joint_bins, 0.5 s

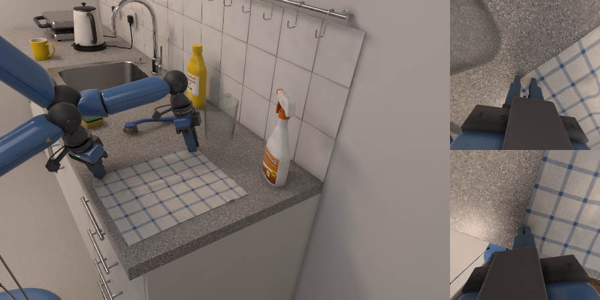R joints -52 27 82 7 -90 -20, 412 262 17, 10 33 -94, 96 -28 0, 2. L joints 29 36 68 7 -90 -26, 629 484 16, 26 1 -96, 4 -100 0, 21. Torso joints 709. Camera 878 -470 631, -12 84 -53, 98 19 7

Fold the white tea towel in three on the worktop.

128 127 129 128 128 128 0 128 128 129 128 128 128 9 128
